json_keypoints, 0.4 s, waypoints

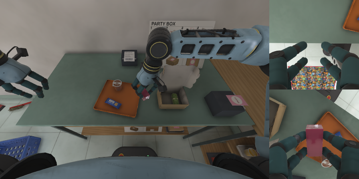R 376 -39 147, -3 12 -99, -48 87 12, 24, tips 19 -19 130, 19 21 131, -19 21 131, -19 -19 131. L 331 369 211, 0 0 -100, 0 -100 0, 26, tips 19 21 131, 19 -21 131, -19 -21 131, -19 21 131. Base. Head 0 54. Camera 125 2 511, 58 0 -81, 0 -100 0
{"right": {"points": [379.8, -53.2, 266.6, 386.4, -58.1, 144.8, 365.2, -19.6, 150.2], "thumb": [18.6, -19.4, 130.3], "index": [18.6, 21.1, 130.8], "middle": [-18.6, 21.3, 130.6], "ring": [-18.6, -19.4, 130.6]}, "left": {"points": [331.7, 369.4, 331.4, 331.5, 345.9, 211.5, 331.3, 391.6, 211.3], "thumb": [18.6, 20.8, 130.9], "index": [18.6, -21.1, 131.2], "middle": [-18.6, -21.2, 131.0], "ring": [-18.6, 21.0, 131.1]}, "base": [0.0, 0.0, 0.000], "head": [0.001, 0.949]}

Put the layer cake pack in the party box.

{"right": {"points": [381.0, -107.0, 225.4, 381.2, -101.9, 104.6, 374.3, -73.8, 109.3], "thumb": [18.8, -8.3, 126.4], "index": [18.6, 0.9, 123.7], "middle": [-18.6, 3.0, 123.9], "ring": [-18.6, -0.4, 123.1]}, "left": {"points": [332.0, 368.8, 331.4, 331.7, 345.5, 211.5, 331.5, 391.3, 211.3], "thumb": [18.6, 21.0, 130.9], "index": [18.6, -21.4, 131.1], "ring": [-18.6, 21.2, 131.2]}, "head": [0.002, 0.948]}
